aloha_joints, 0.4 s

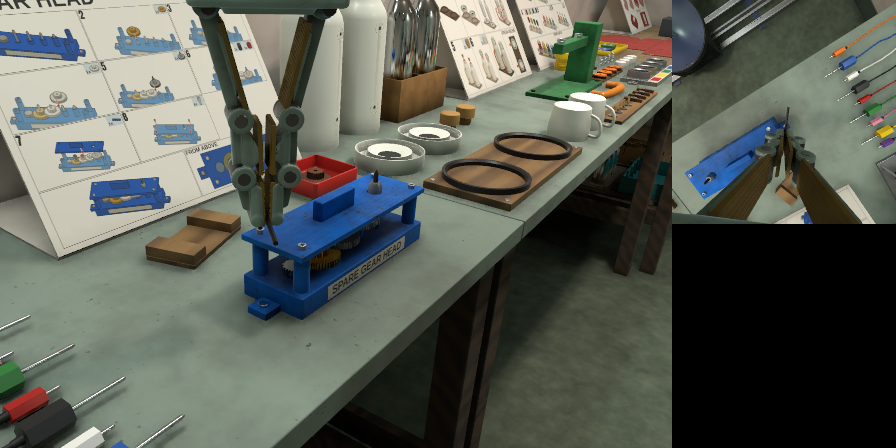R joints -28 58 87 -2 34 -112, 810 408 121, 2 -2 -100, 62 79 0, 2. Torso joints 233. Base. Camera 464 774 331, 53 -73 -42, -80 -60 4
[-0.490, 1.020, 1.525, -0.037, 0.591, -1.958, 0.01, 0.233, 0.000, 0.000, 0.000]

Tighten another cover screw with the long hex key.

[-0.485, 1.032, 1.499, -0.018, 0.609, -1.791, 0.00, 0.233, 0.000, 0.000, 0.000]
